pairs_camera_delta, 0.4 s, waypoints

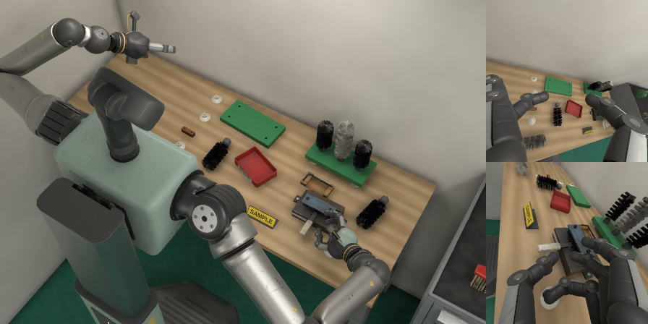R 243 192 1827, -37 -39 84, 70 -71 -2, 17, tips 0 -22 145, 23 31 146, 0 12 144, -23 -22 97. L -229 -336 1835, 74 -1 67, 66 17 -73, 54, tips 0 37 135, 23 -99 132, 0 -35 136, -23 -99 132. Base. Camera 1696, -3 -58 -81

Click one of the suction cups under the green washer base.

R: position x=+0 y=-1 z=+0 grip=+10 thumb thumb_x=+0 thumb_y=-2 thumb_z=+0 index index_x=+0 index_y=+0 index_z=+0 middle middle_x=+0 middle_y=+8 middle_z=+2 ring ring_x=+0 ring_y=+0 ring_z=+1 | L: position x=+0 y=+1 z=+0 grip=+1 thumb thumb_x=+0 thumb_y=+1 thumb_z=+0 index index_x=+0 index_y=-3 index_z=-2 middle middle_x=+0 middle_y=-1 middle_z=+0 ring ring_x=+0 ring_y=-3 ring_z=-2
